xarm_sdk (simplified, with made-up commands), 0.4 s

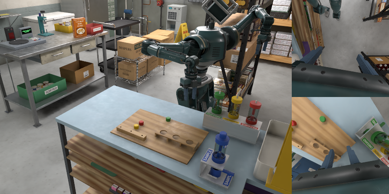R 252 -488 213, 8 -3 -100, 37 93 0, 40. L 304 246 351, 0 0 -100, -1 100 0, 110. Base. Camera 963 -1516 861, -64 61 -47, 69 73 1
right.set_servo_cartesian([252.4, -488.1, 213.4, -179.9, 4.8, 158.5])
right.set_gripper_position(311)
left.set_servo_cartesian([303.7, 246.4, 350.7, -179.9, 0.2, -179.4])
left.set_gripper_position(850)
base.move(0.0, 0.0, 0.0)

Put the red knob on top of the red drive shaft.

right.set_servo_cartesian([182.4, -551.1, 171.4, -179.8, 3.3, 154.0])
left.set_servo_cartesian([303.6, 246.4, 351.0, -180.0, 0.2, -179.4])
base.move(0.0, 0.1, 0.0)
